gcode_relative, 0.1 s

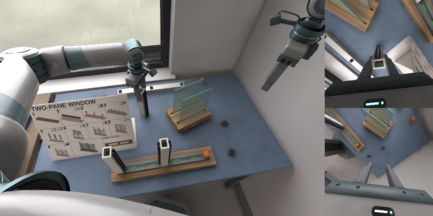R 610 -249 403, 0 0 -100, 91 -42 0, 52. L 616 250 181, 0 0 -100, -98 18 0, 40. Base. Head 14 54. Camera 128 18 806, 57 14 -81, 24 -97 0

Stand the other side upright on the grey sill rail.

T2 G91 G1 X-0.6 Y-0.5 Z6.9 A0.0 B0.0 C0.0 S29.6
